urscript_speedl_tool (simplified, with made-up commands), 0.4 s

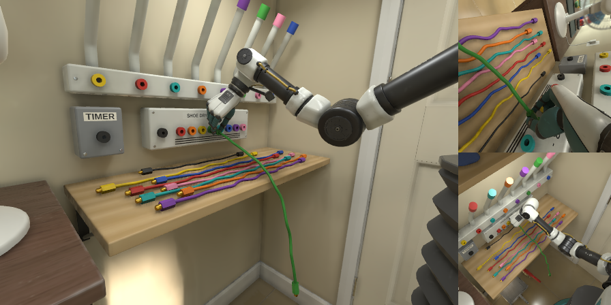R -38 78 744, -23 81 54, -69 26 -68, 2, tips 18 36 124, 15 60 125, 7 45 62, -10 44 56, -22 42 50. Base. Camera 979, 1 20 98, 100 -3 0

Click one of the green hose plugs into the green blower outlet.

speedl(in_tool([0.000, 0.000, 0.000, 0.00, 0.00, 0.00]), a=5)
rq_move(255)
set_thumb([0.000, 0.004, -0.003])
set_index([0.000, -0.005, -0.005])
set_middle([0.000, 0.000, 0.000])
set_ring([0.000, 0.000, 0.000])
set_little([0.000, 0.000, 0.000])
set_base([0.000, 0.000, 0.000])
